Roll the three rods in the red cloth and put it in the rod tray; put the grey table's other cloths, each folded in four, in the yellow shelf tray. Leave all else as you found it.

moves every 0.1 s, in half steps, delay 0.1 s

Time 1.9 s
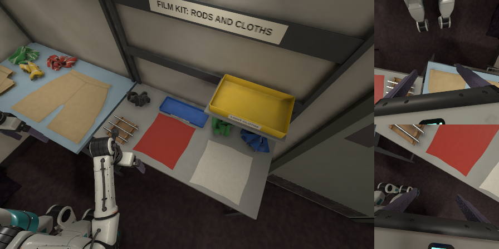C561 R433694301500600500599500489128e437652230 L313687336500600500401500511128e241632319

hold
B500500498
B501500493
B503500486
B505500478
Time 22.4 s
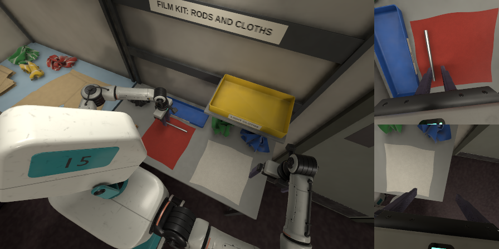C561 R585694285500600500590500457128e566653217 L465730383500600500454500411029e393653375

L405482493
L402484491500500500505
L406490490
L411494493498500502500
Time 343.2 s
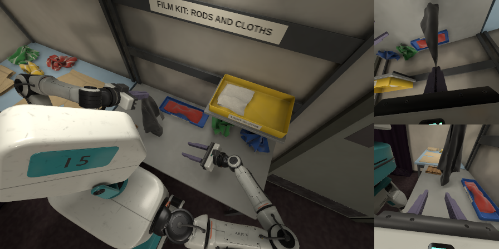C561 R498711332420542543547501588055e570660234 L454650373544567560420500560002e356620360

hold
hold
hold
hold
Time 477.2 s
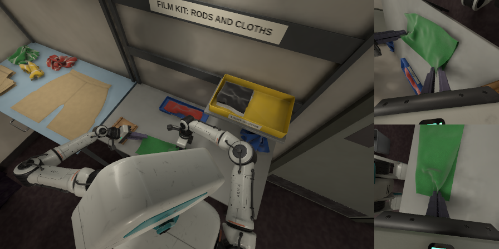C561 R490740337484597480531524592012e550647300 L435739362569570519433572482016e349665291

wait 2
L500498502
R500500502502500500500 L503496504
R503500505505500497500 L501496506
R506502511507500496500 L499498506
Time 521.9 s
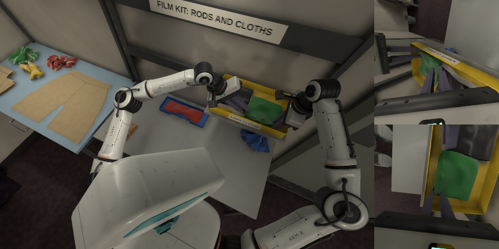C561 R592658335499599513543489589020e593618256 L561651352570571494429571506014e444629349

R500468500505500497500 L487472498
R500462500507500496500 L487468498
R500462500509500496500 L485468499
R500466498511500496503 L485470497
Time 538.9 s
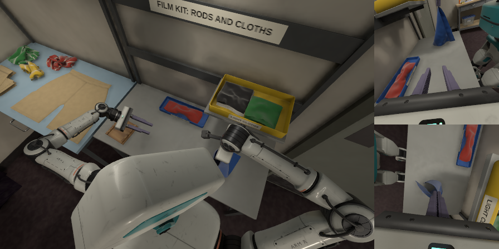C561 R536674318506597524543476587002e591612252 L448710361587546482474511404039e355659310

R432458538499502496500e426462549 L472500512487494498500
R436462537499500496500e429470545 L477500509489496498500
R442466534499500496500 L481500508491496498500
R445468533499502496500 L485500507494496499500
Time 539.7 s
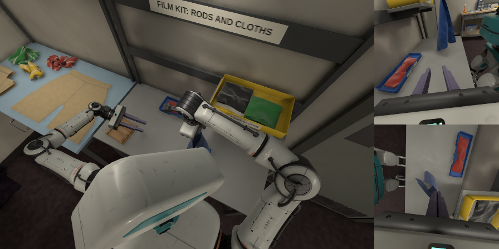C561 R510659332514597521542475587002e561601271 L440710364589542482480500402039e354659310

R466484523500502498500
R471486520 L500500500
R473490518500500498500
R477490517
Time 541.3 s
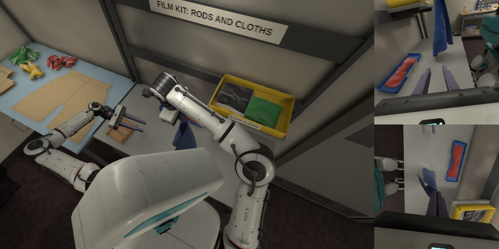C561 R497652341518596520543474586002e541601279 L440710364589542482480500402039e354659310

hold
hold
hold
hold
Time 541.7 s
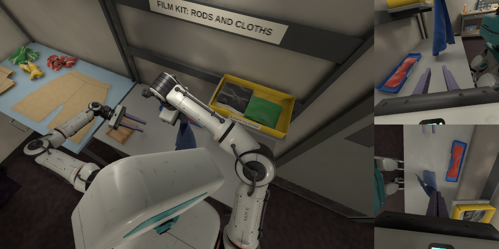C561 R497652341518596520543474586002e541601279 L440710364589542482480500402039e354659310

hold
hold
hold
hold
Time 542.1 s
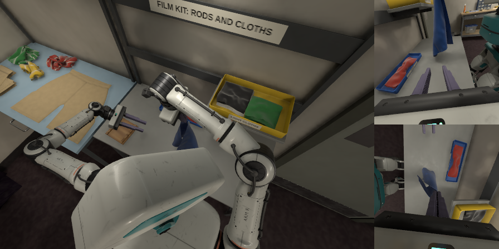C561 R497652341518596520543474586002e541601279 L440710364589542482480500402039e354659310

hold
hold
hold
hold
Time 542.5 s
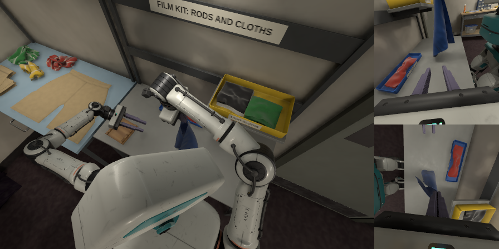C561 R497652341518596520543474586002e541601279 L440710364589542482480500402039e354659310

hold
hold
hold
hold
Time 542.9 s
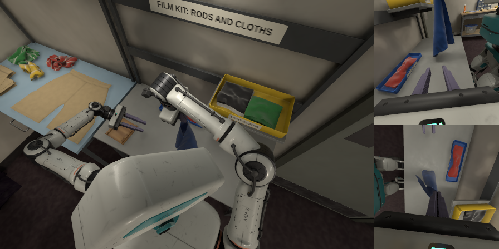C561 R497652341518596520543474586002e541601279 L440710364589542482480500402039e354659310

hold
hold
hold
hold
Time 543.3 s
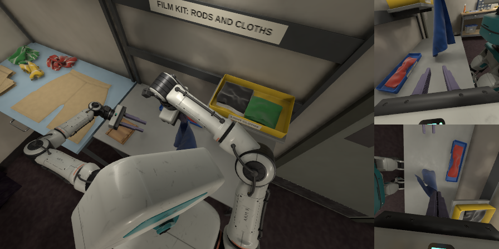C561 R497652341518596520543474586002e541601279 L440710364589542482480500402039e354659310

hold
hold
hold
hold
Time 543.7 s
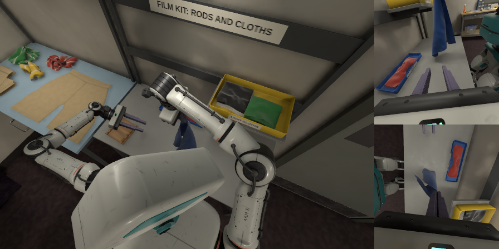C561 R497652341518596520543474586002e541601279 L440710364589542482480500402039e354659310

hold
hold
hold
hold
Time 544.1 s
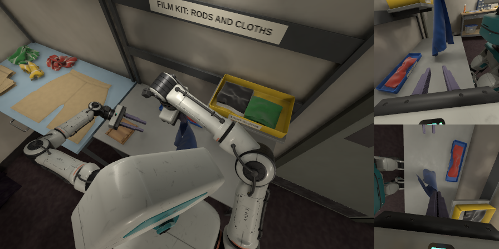C561 R497652341518596520543474586002e541601279 L440710364589542482480500402039e354659310

hold
hold
hold
hold
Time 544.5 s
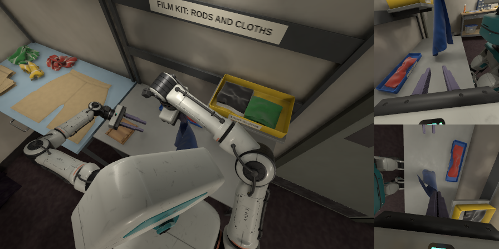C561 R497652341518596520543474586002e541601279 L440710364589542482480500402039e354659310

hold
hold
hold
hold
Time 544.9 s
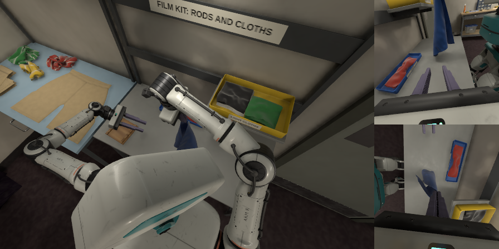C561 R497652341518596520543474586002e541601279 L440710364589542482480500402039e354659310

hold
hold
hold
hold
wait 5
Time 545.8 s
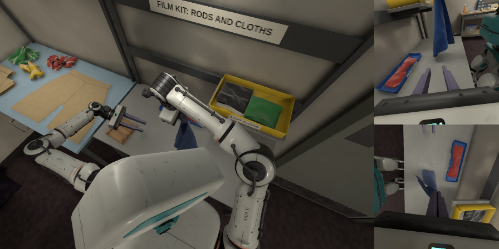C561 R497652341518596520543474586002e541601279 L440710364589542482480500402039e354659310

hold
hold
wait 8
L502500500
R500500502500502500500 L504500497
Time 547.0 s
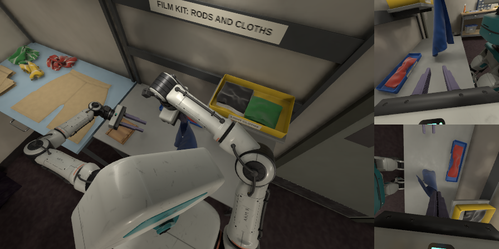C561 R497652341518596520543474586002e541601279 L440710364589542482480500402039e354659310

R500500502500506502500 L507500495
R502502502501508504500 L507500495500502500500
R502502502503508504500 L511498492
R502502502503510504500 L515498491500502498503
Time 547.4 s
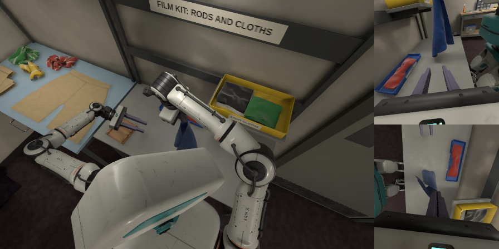C561 R497653342517596520547474584002e541601279 L441710363589542481479500402039e354659310

R502500502501514506500e501494494 L516498487500502498500
R503500504502518508500 L519500484498504498500
R503500504504520509500 L525498483
R503502504504522511500 L529498480499504496500
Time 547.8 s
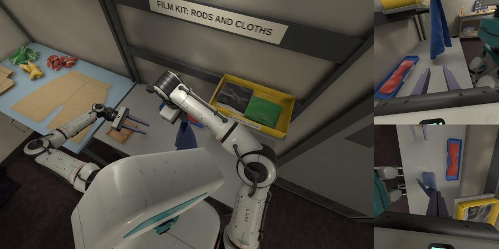C561 R498653342515597520558475578002e541600278 L445710360589541479477500403042e355659310

R505502503504526511500 L528496478499504496500
R503502505504526511500 L530498476499504496500
R503502505504526511500 L532498475499504496500
R505502505504526511500 L532498477500504498500
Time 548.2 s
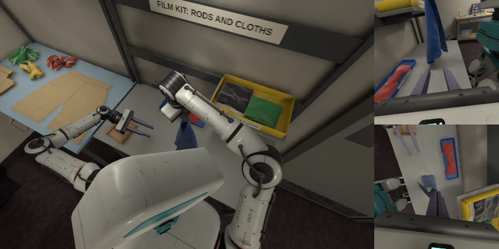C561 R498653343510597521573478565002e544600278 L452709355589538476474500403042e355659311

R505502503504524509500 L530496478500504498500
R503502504504524509500 L528496478499504496503
R503502504502522510500e507494493 L525498481499504496500
R503500504502518508500 L521498484500504498500
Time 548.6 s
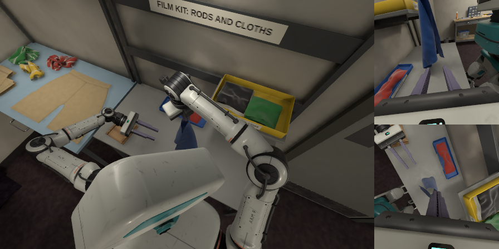C561 R499654344507597522586483549002e547600277 L458709350589536473471500404043e355659312

R503500504504514507500 L518498486
R502502502503512505500 L514498489500502498500
R502500502501510504500 L513498491
R500500502500508502500 L509500494
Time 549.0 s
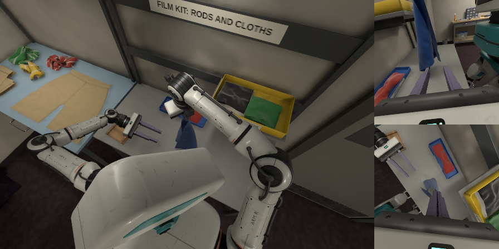C561 R500654345504597523591486539002e549599276 L462708347589535471469500405045e356659313

R500500500500506502500 L505500497500502500500
R500500500500504502500 L504500497
hold
hold
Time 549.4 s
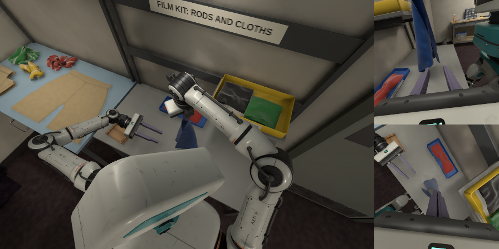C561 R500654345504597523593488536002e549599276 L463708347589535470468500405045e357658314

hold
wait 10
L503500495500498500500
L505502493500496498497
L506504491500496498500
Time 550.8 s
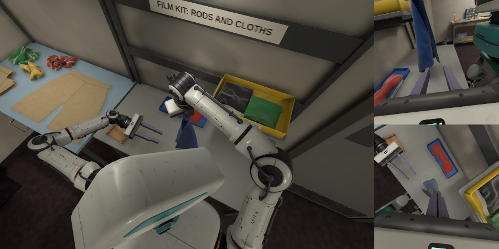C561 R500654345504597523593488536002e549599276 L464708346589535471469500405045e356658314

L506504491500496498500
L510506488500494498500
L513506483500490498494
L518508480498488498500
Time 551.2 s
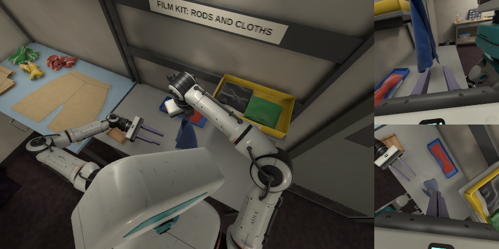C561 R500654345504597523593488536002e549599276 L466710344591533475473500404035e355659312

L522510479498486498495
L526510478500484498500
L528510478499484496495
L531512480499484496500
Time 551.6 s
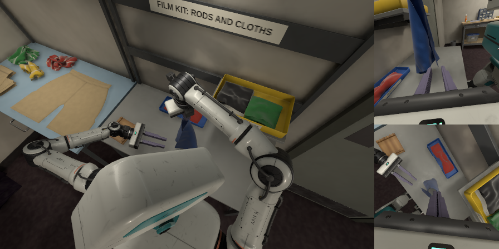C561 R500654345504597523593488536002e549599276 L471711339594531485484500401025e354659308

L533514481499484496500
L534512485500488498500
L535512489
L533512493
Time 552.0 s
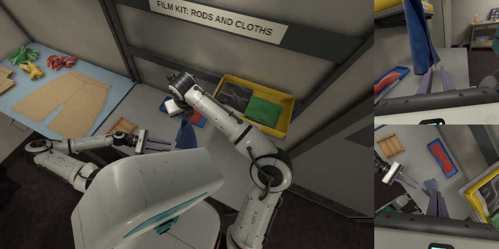C561 R500654345504597523593488536002e549599276 L478714335595529494494499400026e354659309

L530510496
L527508501
L523506502
L519506502
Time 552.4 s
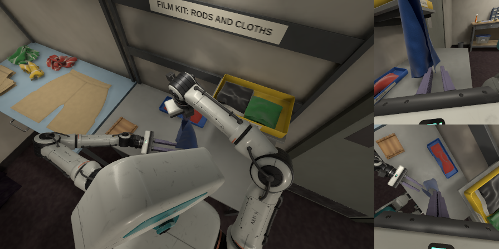C561 R500654345504597523593488536002e549599276 L485716335595529494494499400026e358659317

L515504501
L511502502e507506507
L508502500502500500488
L506502499
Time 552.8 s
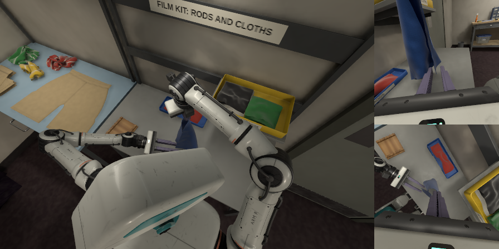C561 R500654345504597523593488536002e549600276 L488717335595529494494500400026e361660321

L506500501
hold
hold
L500500500498500500487
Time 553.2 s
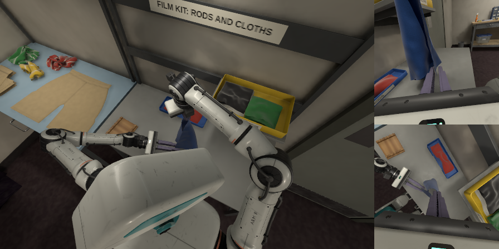C561 R500654345504597523593488536002e549600276 L489717335595529494494500400014e361660322

hold
hold
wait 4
R500500500500502502500 L494500501502500502500
R500502498 L491500504
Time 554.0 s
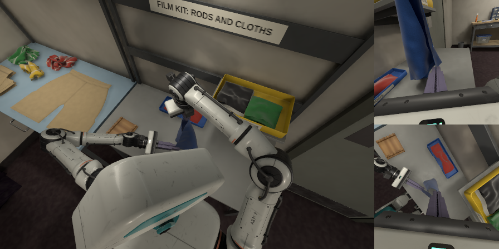C561 R500654345504597523593488536002e549600276 L489717335595529494494499400002e361660322

R497502496501504504500 L487500505501500504500
R498502498501504504500 L487500505501502506500
R498502498499504504500 L487498505501502506500
R496504499499504504500 L483500507501502506500
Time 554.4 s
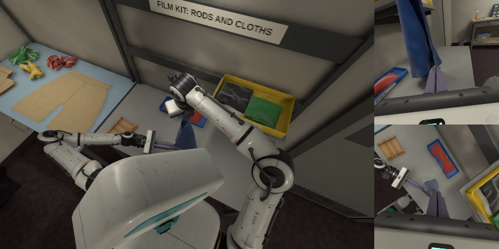C561 R500654345502597524594490533002e550600275 L486717336594532494493501400002e360660320

R495504497499506504500 L481500508501502506500
R495504497499506506500 L479498508502502508500
R497504496499506506500 L478498511502502510500
R497504495499506506500 L476498511502502510500
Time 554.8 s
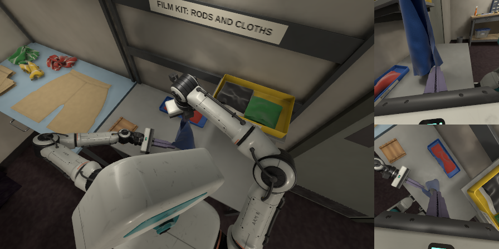C561 R499655344499597523595494530002e551600275 L482717338593537493492501400002e357660316

R495506495500508508500 L472496512502504512500e488494480
R493506495500510510500 L468494513505504513500e488494480
R493508493498510511500 L466494515505504513500e488496480
R493508493498510511500 L464494515503504516500e493498483
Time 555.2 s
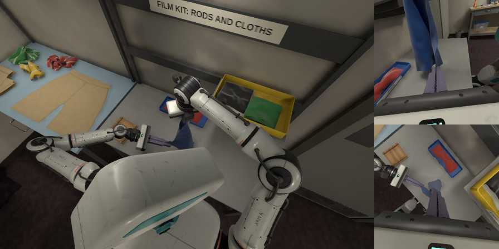C561 R498656343495597523597499524002e554600275 L476716340589545492489503401002e355659311

R493508493498512511500 L461492518504504518500e493498483
R493508493498512513500 L459488518505504517500e493496483
R490508492499512515500 L459486518505506517500
R490510492499514515500 L457484519504506520500
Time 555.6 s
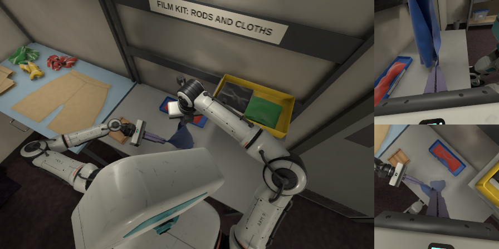C561 R496658342489597522598508515002e557601274 L467714344582556491486505401002e353658307

R490510492499514515500 L455482519504506522500
R490510492499514515500 L455478519506506521500
R490512490499516516500e518498486 L457476521506506521500
R490512490499516516500 L455474521507506523500
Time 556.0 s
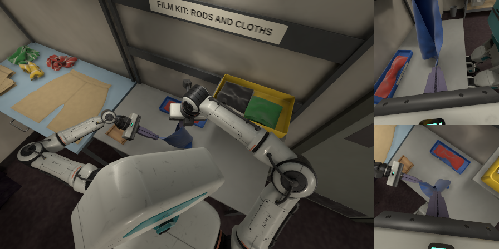C561 R494661340480595523598519505002e561601272 L457710348572568490481506402002e353658305

R490510490499516516500 L457470519507506525500
R490512490497516517500 L459468518507506525500
R488512490497516517500 L461468518505508524500
R488512490499516516500 L463468518505508524500
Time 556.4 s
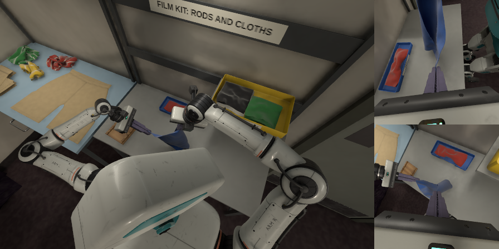C561 R491663338472592526595531492002e566601269 L448704353558581492476508403002e354657308

R487512488499516516500 L465466517507506523500
R490512490499516516500 L466464515507506523500
R490512490497516517500 L470462514507506523500
R490512490497516517500 L474462513507506523500
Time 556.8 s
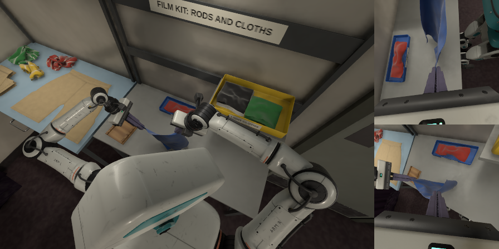C561 R489666335464589529588543481002e570602267 L440696356543590493470507405002e356656313

R490510490499514515500 L476464511504506522500
R492510491499514515500 L477466509504506522500
R492510491499514515500 L481466508504506520500
R492510491498512513500 L485466507505506517500
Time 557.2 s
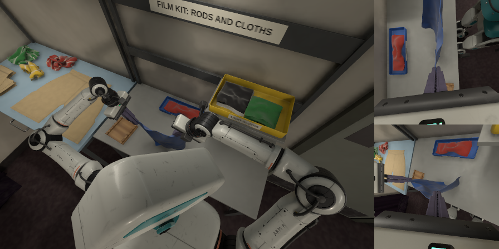C561 R487668333457584533580552470002e573602264 L434688359527596495464505407002e360653321

R490508492500510510500 L487468507505504517500
R490508492500510510500e499490486 L487472507504504518500
R495508493498510511500 L489474504503504516500e518478519
R495508495498510511500 L492474502505504513500
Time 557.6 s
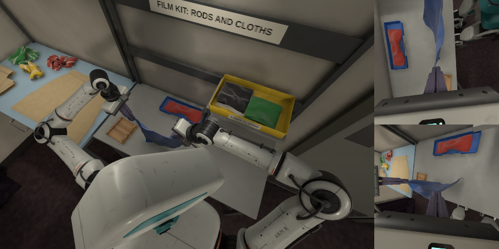C561 R485671331453580536572559464002e574601261 L431681360514599498461504408002e365650327

R495506495500508508500 L494476501504504511500
R495504495500508508500 L494480501502502510500e512474508
R495504495499506506500 L496482503502502510500e506468501
R495504497499506506500 L496484501502502508500e505466497
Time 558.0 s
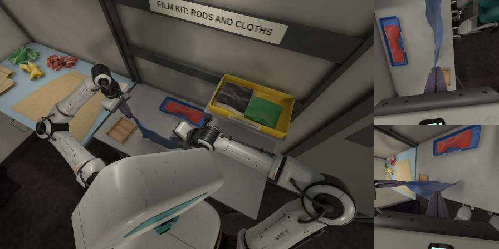C561 R483672330450577539565563458002e574600259 L429676361505600500458502409002e368645329

R495506497499506504500 L498486500502502508500e506474499
R497504496501504504500 L498486500501502506500e506478499
R498502498501504504500 L498488500501502506500e506478499
R498502498501504504500 L498490500501502506500e504480497
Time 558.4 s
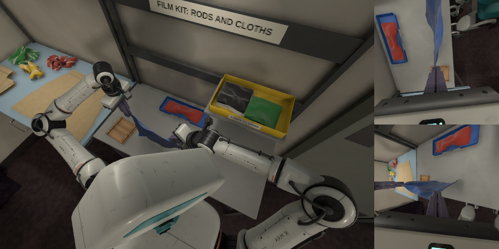C561 R483673330449576541561565456002e573599258 L429672361500600502457501410002e369639329

R497504496499504504500 L498492500501502506500e502486498
L498492500e504488499
L500494500500500502500e502490498
L500498500
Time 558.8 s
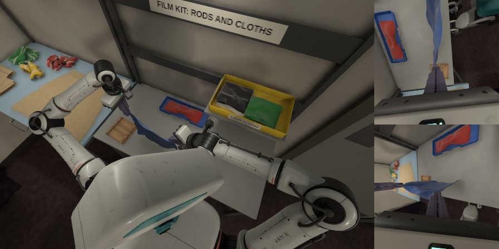C561 R482673329448574542558567454002e573598257 L428670361496600502456500410002e370635329

R498500500
hold
hold
hold
